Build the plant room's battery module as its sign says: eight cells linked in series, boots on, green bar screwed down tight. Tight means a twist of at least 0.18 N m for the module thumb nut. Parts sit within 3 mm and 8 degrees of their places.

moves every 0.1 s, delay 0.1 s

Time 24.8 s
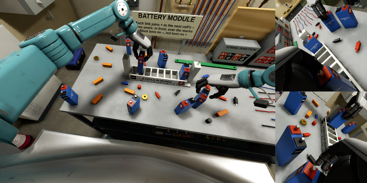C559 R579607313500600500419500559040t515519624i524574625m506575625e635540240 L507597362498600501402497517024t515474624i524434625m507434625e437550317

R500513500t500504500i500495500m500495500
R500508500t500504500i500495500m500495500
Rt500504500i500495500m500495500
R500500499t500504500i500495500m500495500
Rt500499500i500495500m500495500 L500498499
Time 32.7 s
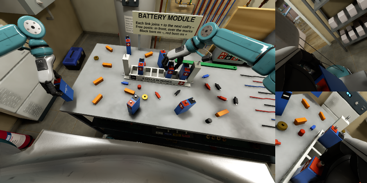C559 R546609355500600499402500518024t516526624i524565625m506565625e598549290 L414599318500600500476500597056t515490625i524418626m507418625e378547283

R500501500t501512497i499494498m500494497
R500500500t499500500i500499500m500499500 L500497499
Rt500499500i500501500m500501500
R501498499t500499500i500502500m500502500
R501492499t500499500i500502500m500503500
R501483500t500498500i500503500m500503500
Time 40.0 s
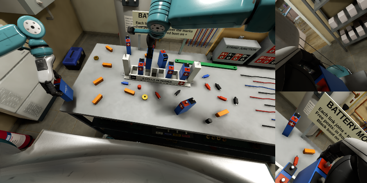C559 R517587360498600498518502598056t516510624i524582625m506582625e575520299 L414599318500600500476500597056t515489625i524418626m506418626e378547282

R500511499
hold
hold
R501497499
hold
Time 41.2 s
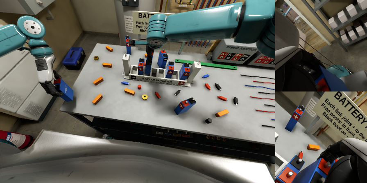C559 R517596360498600498518502598056t516510624i524582625m506582625e574524300 L414599318500600500476500597056t515489625i524418626m506418626e378547282

R500519500
R500518499
R500514499
R501510499
R501508499t500525496
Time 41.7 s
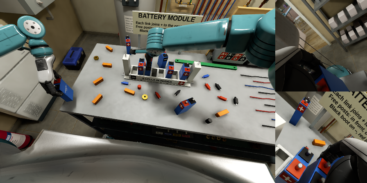C559 R517606360498600497517503599056t516510624i524582625m506582625e573531301 L414599318500600500476500597056t515489625i524418626m506418626e378547282

R500504499
hold
hold
hold
R501501499t500513499i500494500m500493499 L509494503500493501500
R501500499t499500500i500500501m500499500 L520490507500486501500
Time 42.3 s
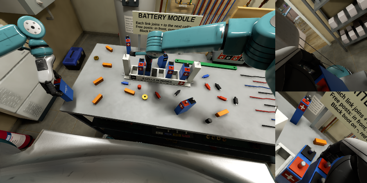C559 R517607360498600498517502599056t516510624i524582625m506582625e573532301 L414599318500600500476500597056t515489625i524418626m506418626e378547282

Rt500499500i500501500m500501500 L535484513500477500500e507498511
R501498499t500498500i500501500m500502500 L546480517501469500500e508497513
R501490499i500502500m500502500e500491500 L553477520501463500500e509497513
R500480499t500498500i500503500m500502500 L557475520500461499500e509499512
R500470500t500494500i500507500m500507500 L559474521500460499500e510497513
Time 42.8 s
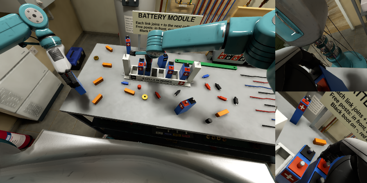C559 R517606360498600497517503599061t516508625i524584626m506584625e573531301 L433592325498600500436499577056t516489625i524418626m506418626e382546288

R502466500t500497500i500504500m500504500 L559474521501459500500e511496514
R513468505500497500500t500494500i500507500m500508500 L559474522501459500500e512495515
R527474510500493499500 L559474522501459499500e515494517
R544484516500489499500m500504500 L560475522501459499500e520491521
R556491521501486500500 L560474522501459499500e525488524
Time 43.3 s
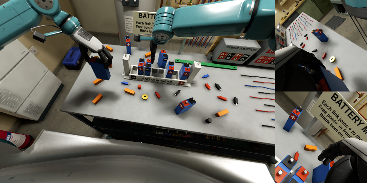C559 R523591362499600498512503599076t516502625i524592626m506592625e580522299 L463580336498600499401498513056t516489625i524418626m506418626e389545297

R563496523501484500500t499499500 L560474522501459499500e532485527
R562496523501484500500 L560473522501459499500
R558496521501485500500 L559473522502459499500
R553496519501487499500 L559474522502458500500
R540497514501490499500 L559476522502458500500
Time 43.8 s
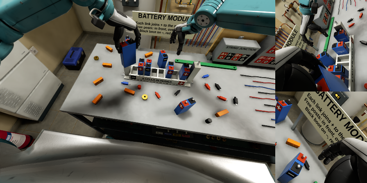C559 R554587374499600499485501599079t515500625i524593626m506593625e599525291 L494568347499600498418498442056t516489625i524418626m506418626e409537311

R526498509501493499500 L559482522502459499500
R513499504 L553500520502463499500
L545520517502468500500
R499500500 L529541512501479500500e542514499
R499500500 L514555506501489500500e520524499
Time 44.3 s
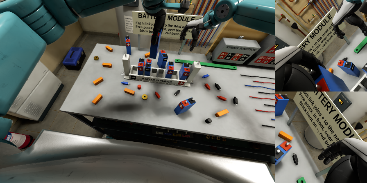C559 R566587378500600500475500597079t515500625i524593626m506593625e602528289 L523566358500600498474498403056t516489625i524418626m506418626e445530319

L503559503e505530499
L500554501e500529498
L499539500e499521498
L499525499e500513499
L499511500
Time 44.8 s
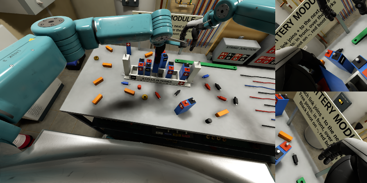C559 R566587378501600500475500597079t515500625i524593626m506593625e602528289 L527592359500600498484498401056t516489625i524418626m506418626e451544317

hold
L500497500
hold
hold
hold
L500503498
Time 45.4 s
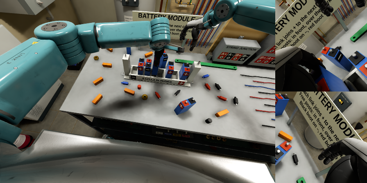C559 R566586378501600500475500597079t515500625i524593626m506593625e602528289 L527597359500600499484499401056t516489625i524418626m506418626e451545317

L500510497501501500500
L500517498
L499518500
L499515500
L500510500
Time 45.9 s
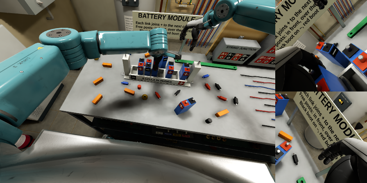C559 R566586378501600500475500597079t515500625i524593626m506593625e602528289 L526604359500600500483500401056t516489625i524418626m506418626e451549317

L500508499
L500507499
L500503500
hold
hold
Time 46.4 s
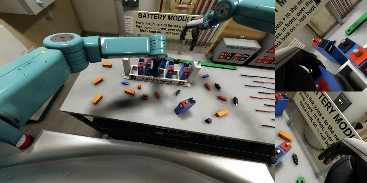C559 R566586378501600500475500597079t515500625i524593626m506593625e602528290 L526609359500600500483500402056t516489625i524418626m506418626e451552316

L500500500t500481498i499510499m499510498
L500499500t500494500i500503500m500503500
Lt500501500i500499500m500499500
L500497500t500501500i500498500m500499500
L500490499t500501500i500498500m500498500
L500482499t500502500i500498500m500498500e498488503
L499473500t500505500i500495500m500494500e498483504
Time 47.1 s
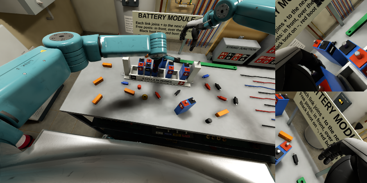C559 R566586378501600500475500597079t515500625i524593626m506593625e602528290 L527606359500600500483500402061t516492625i524415626m506415626e451551316

R499500500 L498469500t500503500e497482503
R492502501 L492468502500499500500t500507500i500492500m500492500
R483505502 L481472503500498500500m500495499
R471509504e483500510 L463482506500495500500
R462511506e476501513 L447491510500493500500
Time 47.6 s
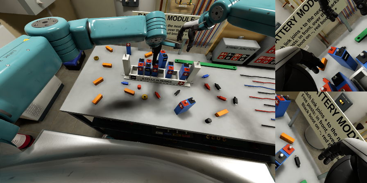C559 R563588379500600500475500597079t515500625i524593626m506593625e600529291 L523593360500600500484500401076t516498625i524407626m506408626e446543318

R458512506e473503513 L439495511500492500500t499500500
R459511505500500501500e473506512 L439495511500493500500
R469509504e478505509 L440496510500493501500
R480506503 L440496511499492501500
R490503501 L439496511499492500500e457495485
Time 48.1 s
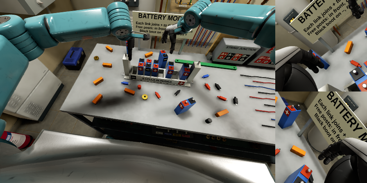C559 R542593382500600499475501597079t515500625i524593626m506593625e587530297 L489589365500600501499501400078t515500625i524406626m506407625e422541316

L439496511500492500500e459494483
R500500500 L440496510500492500500e462495481
L441496510500493501500
L445496510500493501500
L451497509500494500500
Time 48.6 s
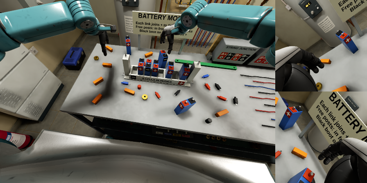C559 R541594382500600500475500597079t515500625i524593626m506593625e585531298 L460587371500600500511500401078t515500625i524406626m506407625e400539307

L463497507500495500500
L476498504500497500500
L489499502
hold
hold
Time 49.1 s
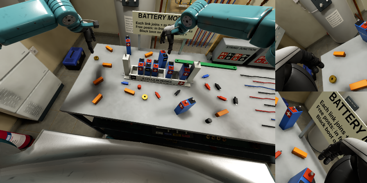C559 R541594382500600500475500597079t515500625i524593626m506593625e585531298 L443585374501600500519500402078t515500625i524406626m506407625e392539300

L500500500
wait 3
R499500501
hold
R500500500
hold
hold
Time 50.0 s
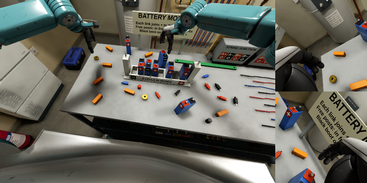C559 R541594382500600500475500597079t515500625i524593626m506593625e585531298 L443585374500600500519500402078t515500625i524406626m506407625e392539300

R501508500
R501517501501500500500
R501524500
R501526500t500502500i500499500m500497500
R501526500t500504500i500497500m500495500
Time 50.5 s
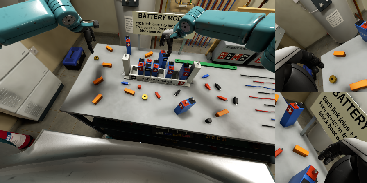C559 R541600382500600500475500597079t515500625i524593626m506593625e584534298 L443585374500600500519500402078t515500625i524406626m506407625e392539300

R500523501
R500518500t500504500i500497500m500495500
R499514500t500504500i500497500m500495500
R500508500t500504500m500495500
Rt500504500i500497500m500495500
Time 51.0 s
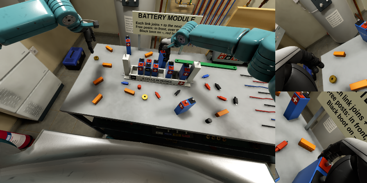C559 R541611382500600500475500597069t515504625i524590626m506587625e582541299 L443585374500600500519500402078t515500625i524406626m506407625e392539300

Rt500504500i500497500m500495500
Rt500504500i500497500m500499500
Rt500504500i500497500
R500498500t500499500i500496500
R500493500
R500486500i500496500
R500477500t500509499i500498499m500496499e504484500
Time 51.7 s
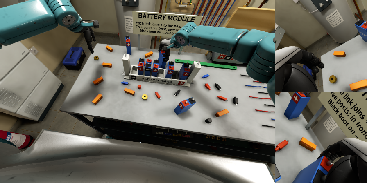C559 R541611382500600500475500597061t515508625i524584626m506584626e583541298 L443585374500600500519500402078t515500625i524406626m506407625e392539300

R500472500t501518498i499493499m500491498e503481501
R500475500t501526497i499490499m500488498
R500482499t501520497m500491498
R500492500t501517497i500489499m500490499
Rt501511498i500490499m500490499
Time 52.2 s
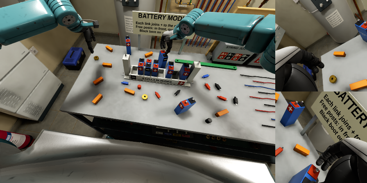C559 R541599382500600501475499597030t516529622i523575625m506573624e585534298 L443585374500600500519500402078t515500625i524406626m506407625e392539301

Rt499490503i501502501m500503502
Rt499492503i501500501m500501502
R500500500t499494503i501498501m500499502
Ri500495500m500496501
Rt500504500i500495500m500495500
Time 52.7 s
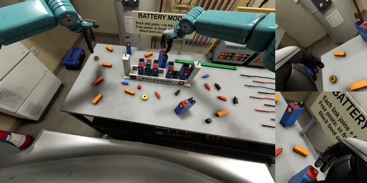C559 R541599382500600500475499597026t515528624i524569625m506569625e585533298 L443585374500600500519500402078t515500625i524406626m506407625e392539300

Rt500505500i500495500m500495500
Ri500495500m500495500
Rt500503500i500495500m500495500
Rt500503500i500495500m500495500
Rt499504500i500495500m500495500
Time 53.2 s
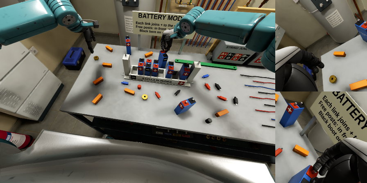C559 R541599382500600500475499597013t516533624i524561625m506562625e585533298 L443585374500600500519500402078t515500625i524406626m506407625e392539300

Ri500495500m500495500
Rt500504500i500494500m500495500
R500498500t500494500i500506500m500506500
R500493500t500487500i500514500m500513500
R500489500t500482500i500521500m500519500
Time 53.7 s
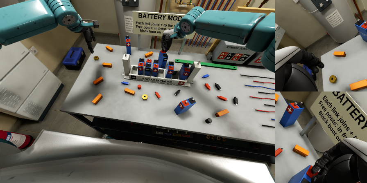C559 R541599382500600500475500597003t515537624i524555626m506556625e585533298 L443585374500600500519500402078t515500625i524406626m506407625e392539300

R499489499t500481500i500519500m500519500
R499491499t500481500i500519500m500519500
Rt500481500i500518500m500519500
Rt500484500i500515500m500515500
hold
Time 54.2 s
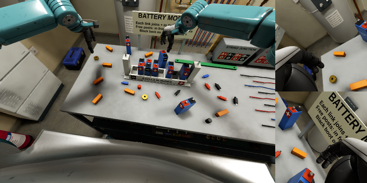C559 R541594382500600501475499597059t515510625i524585626m506585626e585531298 L443585374500600500519500402078t515500625i524406626m506407625e392539300

hold
hold
hold
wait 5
R500508501499500499500
R500517501
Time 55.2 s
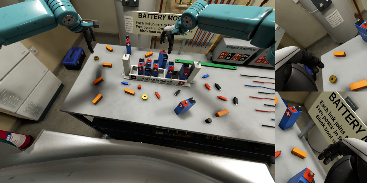C559 R541594382500600500475499597079t515500625i524594626m507594626e585531298 L443585374500600500519500402078t515500625i524406626m506407625e392539300

R500524500
R501526500t500502500i500499500m500498500
R501526500t500504500i500497500m500495500
R500523500t500504500
R499518500t500504500i500497500m500495500
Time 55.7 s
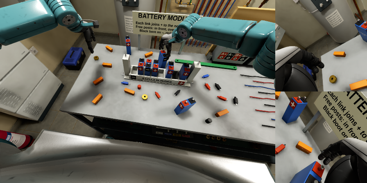C559 R541606382501600499475501597076t515501625i524593626m506592626e583538299 L443585374500600500519500402078t515500625i524406626m506407625e392539300

R500513500t500504500i500497500m500495500e496504501
R501507500t500504500i500497500m500495500
R500502500t500504500i500497500m500495500
Rt500504500i500497500m500495500
Rt500504500i500497500m500495500
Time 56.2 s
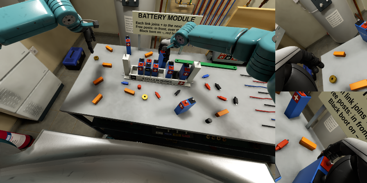C559 R541612382501600500475500597063t515507624i524588626m506584626e582541299 L443585374500600500519500402078t515500625i524406626m506407625e392539300

Rt500504500i500497500m500500499
R500499500t500499500i500496500
R500493500
R500486500i500496500
R500477500t500509500i499497500m500496500
R500472500t501518498i499493499m500492499
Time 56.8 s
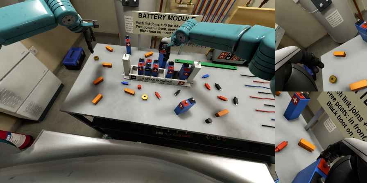C559 R541608382501600499475501597061t515508624i524583626m506584625e582539299 L443585374500600500519500402078t515500625i524406626m506407625e392539300

R500475500t501526496i499489498m500488498
R500482500t501520497i499491499m500491498
R500492500t501517497i500489499m500489499
Rt501511498i500491499m500490499
Rt499489503i501502501m500503502
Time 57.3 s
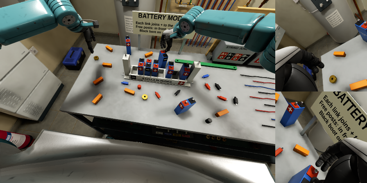C559 R541599382501600500475500597020t516534621i523570624m506570623e584534298 L443585374500600500519500402078t515500625i524406626m506407625e392539300

Rt499491503i501500501m500502502
R500500500t499494503i501499501m500499502
Ri500496500m500496501
Rt500503500i500496500m500496500
Rt500504500i500496500m500495500
